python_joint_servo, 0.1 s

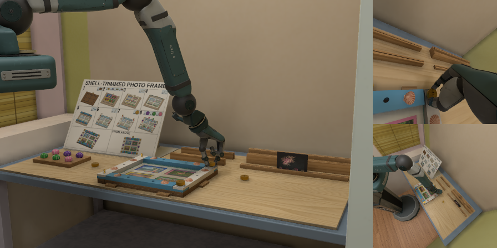R joints 8 74 87 -17 7, 653 -68 854, -1 8 -100, 97 -25 -3, 8, tips 9 30 123, 15 62 125, 7 43 69. Torso joints 845. Base. Camera -268 -1136 1259, 60 78 -19, 79 -61 -1
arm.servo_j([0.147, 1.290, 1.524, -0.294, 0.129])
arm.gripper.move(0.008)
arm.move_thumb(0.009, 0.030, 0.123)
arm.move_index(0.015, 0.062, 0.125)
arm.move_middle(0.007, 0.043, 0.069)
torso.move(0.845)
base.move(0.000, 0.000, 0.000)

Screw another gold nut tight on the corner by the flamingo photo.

arm.servo_j([0.166, 1.293, 1.555, -0.354, 0.391])
arm.gripper.move(0.000)
arm.move_thumb(0.021, 0.061, 0.112)
arm.move_index(0.020, 0.034, 0.113)
arm.move_middle(0.007, 0.043, 0.066)
